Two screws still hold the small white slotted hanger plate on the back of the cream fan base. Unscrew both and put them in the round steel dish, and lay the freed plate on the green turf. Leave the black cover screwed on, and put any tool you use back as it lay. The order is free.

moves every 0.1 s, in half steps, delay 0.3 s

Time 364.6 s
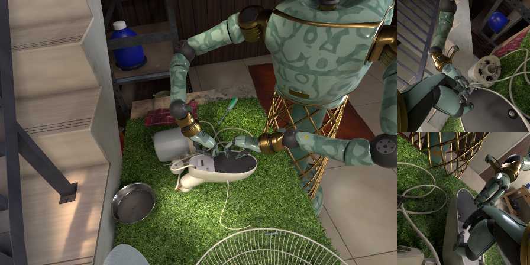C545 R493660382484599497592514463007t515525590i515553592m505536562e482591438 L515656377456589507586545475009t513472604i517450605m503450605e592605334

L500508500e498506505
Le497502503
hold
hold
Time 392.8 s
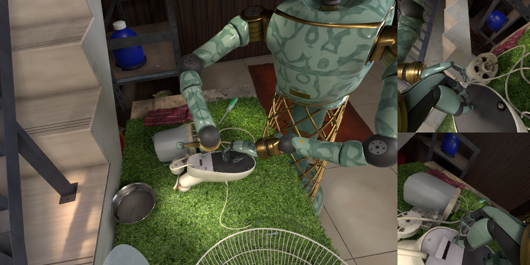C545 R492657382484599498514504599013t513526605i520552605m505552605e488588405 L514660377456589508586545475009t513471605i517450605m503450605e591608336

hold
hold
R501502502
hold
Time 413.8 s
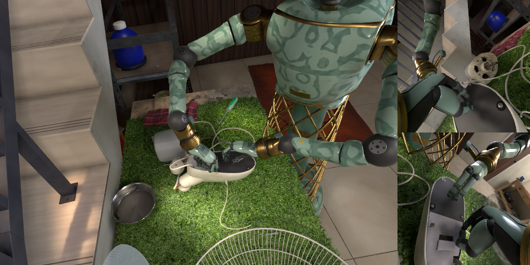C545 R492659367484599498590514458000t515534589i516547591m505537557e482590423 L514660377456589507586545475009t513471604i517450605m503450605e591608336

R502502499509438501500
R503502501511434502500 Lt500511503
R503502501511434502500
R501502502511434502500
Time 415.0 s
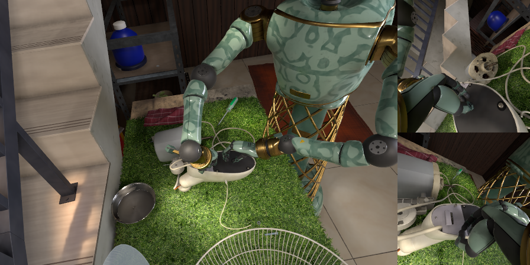C545 R493659367484599497558511581000t516533590i515548591m505537558e498592394 L514660377456589507586545475009t513471605i517450605m503450605e591608336

R503502501502488499500
hold
hold
hold
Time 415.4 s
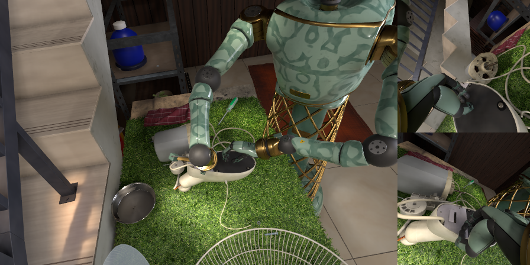C545 R493659367484599498542509590000t515533589i515548591m505537558e500592392 L514660377456589507586545475009t513471604i517450605m503450605e591608337

Rt500501500i500499500
Rt501500500i500499500
Rt500498500i500502500 Lt499511502
Rt500497500i500503500
Rt500496500i500504500
hold
Rt500497500
Rt499497501m500500502
Ri499501501m500500503 Lt499510502
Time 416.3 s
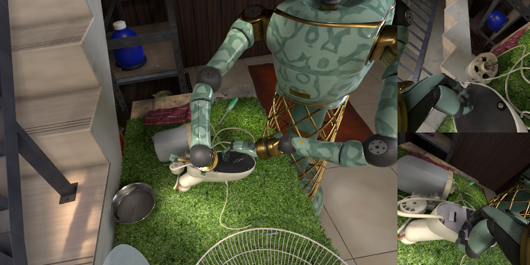C545 R493660367484599498542509590001t515530590i515551591m505537559e501592392 L514660377456589508586545475009t513471604i517450605m503450605e591608337

hold
R499500503498506501500t500499500m500500502
R499500503496518501500t500499500
R501500504496532500500
R501500504493546498500
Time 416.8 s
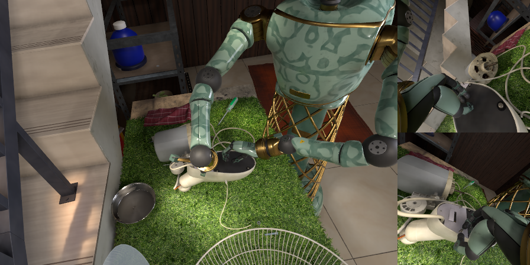C545 R493660367484599498543509590005t514527590i515553592m505537561e500592393 L514660377456589508586545475009t513471604i517450605m503450605e591608337

R499500503491554499500
R499500503490556497500 L500510500
R499500503490556497500e472506534 Lt499510503
R499500503491556499500
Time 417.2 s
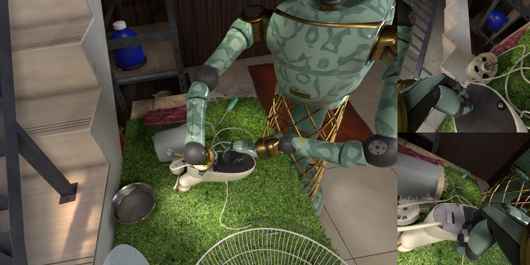C545 R493660367483599498566513574006t514526590i515553592m505537562e496591396 L514660377456589508586545475009t513471604i517450605m503450605e591608337

R499500503491556499500
R499502503491556499500
R498502501489556500500
R498502501489556498500 L498510501t499512501
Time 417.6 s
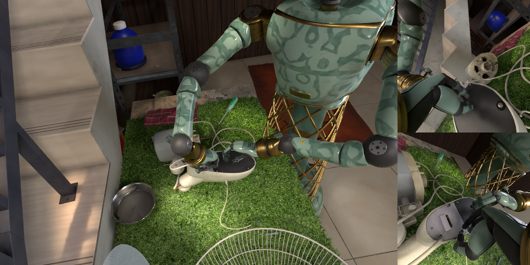C545 R493660367484599498591516538006t514526590i515553592m505537562e490592405 L514660377456589508586545475008t513470605i517450605m503450605e591608336

R499502503493544498500
R499504503497522499500
R501504502497508499500
hold
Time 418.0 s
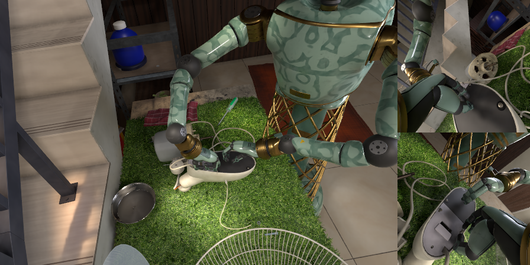C545 R493660367484599498599516496006t514526590i515553592m505537562e485591414 L514660377456589508586545475008t513471605i517450605m503450605e591608336

hold
hold
hold
hold
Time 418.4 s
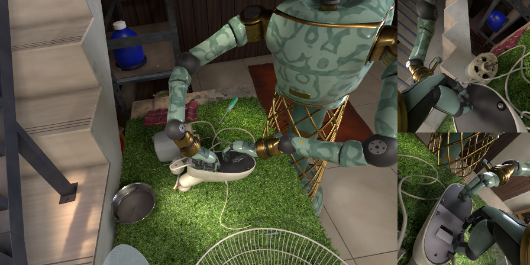C545 R492660367484599497598516489006t514526590i515553592m505537562e485591416 L514660377456589507586545475009t513471604i517450605m503450605e591608336

R500502500
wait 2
R501500502t500504500i500496500
Rt500505500i500495500
hold
Ri500495500 Lt500510502
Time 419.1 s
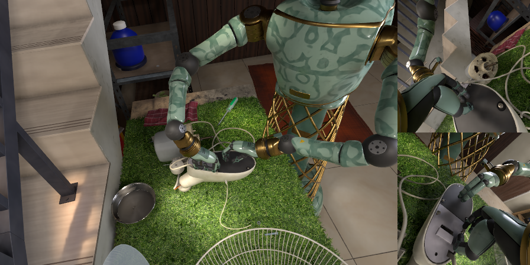C545 R492661367484599497598516489006t514526590i515553592m505537562e485591415 L514660377456589507586545475009t513471604i517450605m503450605e591608336

Rt500502500i500499500
Rt500502500
Rt500499499i500498499
Rt501502498i501495498m500500499
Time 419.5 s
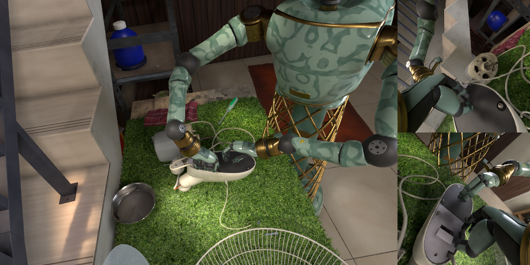C545 R492660367484599497598516489000t514532591i515548592m505537562e485591416 L514660377456589507586545475009t513471604i517450605m503450605e591608336

Rt501504497i502493496m500500497
Rt501505497i502493496
Rt500505498i501493497m500500497
Rt500504499i500495498m500500497
Rt500502499
Rt501503498m500500497
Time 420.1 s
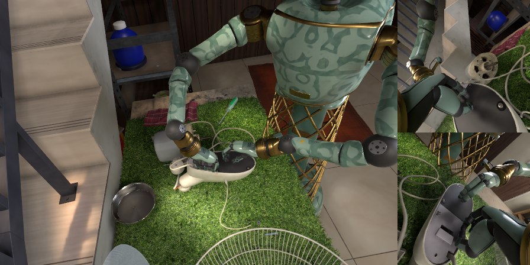C545 R492661367484599497598516489000t515533589i517546591m505537559e485591416 L514660377456589507586545475009t513471604i517450605m503450605e591608336

Rt501504498i501494497
Rt501505498i501494497m500500498
Ri501495498m500500498
R503500501m500500498
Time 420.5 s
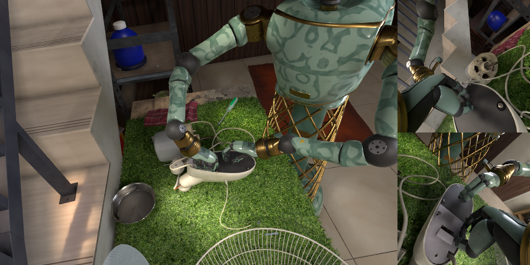C545 R492661367484599497598516489000t515534588i516543590m506537556e485591416 L514660377456589507586545475009t513471604i517450605m503450605e591608336

Rt500505498m500501498
Ri500495497
hold
Ri500495498m500500499
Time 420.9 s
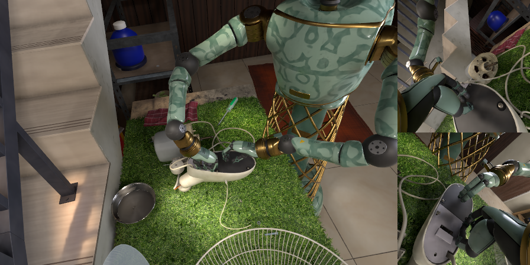C545 R492661367484599497598516489000t515534589i517542591m506537553e485591415 L514660377456589507586545475009t513471604i517450605m503450605e591608336

Rt500501501i500499500
Rt500500501m500499502
Rt500501500m500499503
R501498502t500500499i500500499
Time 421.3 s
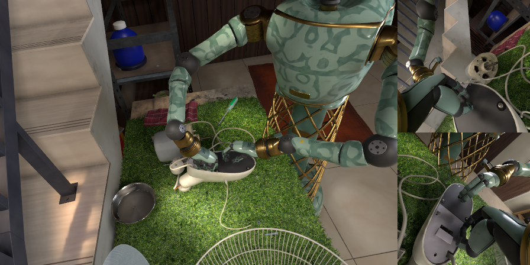C545 R492661367484599497598516489000t514534589i516542591m506538552e485591416 L514660377456589507586545475009t513471604i517450605m503450605e591608336

R503492501t501497500i500504500m500498503
R502488506498508501500t500493501i499509500m500500506
R501486515496520500500t500492501i499510500m500500504
R500486522495532498500i499507500m500501505 Lt500510502
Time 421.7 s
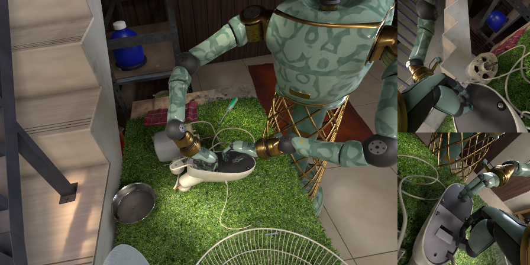C545 R493660367484599497598516489000t514533590i516544591m506536555e484591416 L514660377456589507586545475009t513471604i517450605m503450605e591608336

R499490526495542498500t500498500
R497494527493546498500
R497498527493546498500
R498500529493546498500
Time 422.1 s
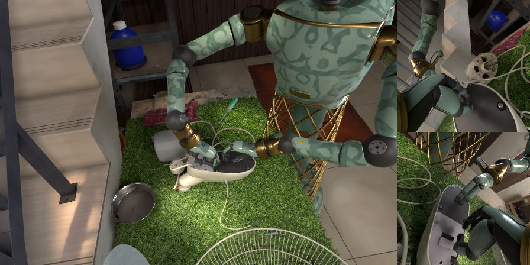C545 R493657371484599498593514466007t514526591i515553592m506536561e481588426 L514660377456589507586545475009t513471604i517450605m503450605e591608336

R496500529494546500500
R496500529493544498500e504492554
R497502527493542498500e506496549 Lt500509502
R498506522496536500500
